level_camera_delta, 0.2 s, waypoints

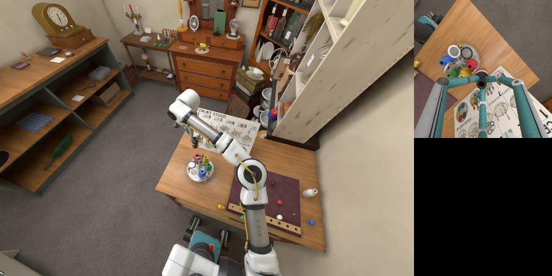R -74 688 444, 1 100 0, 7 0 100, 15, tips 0 -17 198, 10 5 199, -12 6 199. Base. Camera 1728, 0 84 55, 100 0 0

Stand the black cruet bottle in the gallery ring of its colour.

R477512447500504501486t500519493i477485489m524483488 B500500500
